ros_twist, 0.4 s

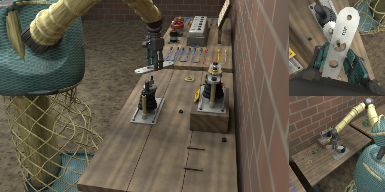R 576 -69 208, 0 0 -100, -61 79 1, 52. Base. Camera 663 -1577 784, -8 89 -44, 100 8 -3

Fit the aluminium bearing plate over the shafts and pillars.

twist: {linear: {x: -0.022, y: -0.097, z: 0.024}, angular: {x: 0.02, y: 0.00, z: 0.71}}
gripper: {position: 0.036}
cmd_vel: {linear: {x: 0.000, y: 0.000}, angular: {z: 0.000}}
